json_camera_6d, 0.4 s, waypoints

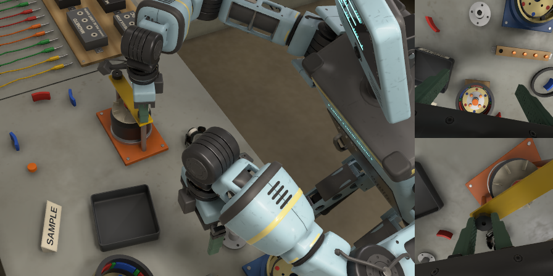R -155 -61 1175, -9 64 76, -15 -77 62, 25. L -13 160 926, -9 64 76, 41 72 -56, 110. Base. Camera 1029, 9 -64 -76
{"right": {"position": [-0.155, -0.061, 1.175], "rotation": [-0.985, 0.060, -0.165, -0.151, -0.766, 0.625], "gripper": 0.025}, "left": {"position": [-0.013, 0.160, 0.926], "rotation": [0.910, -0.260, 0.323, 0.405, 0.724, -0.558], "gripper": 0.110}, "base": [0.000, 0.000, 0.000]}

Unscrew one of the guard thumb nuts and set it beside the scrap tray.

{"right": {"position": [-0.155, -0.061, 1.175], "rotation": [-0.655, 0.539, -0.530, -0.749, -0.553, 0.364], "gripper": 0.000}, "left": {"position": [-0.013, 0.161, 0.927], "rotation": [0.910, -0.260, 0.323, 0.405, 0.724, -0.558], "gripper": 0.110}, "base": [-0.001, 0.000, 0.000]}
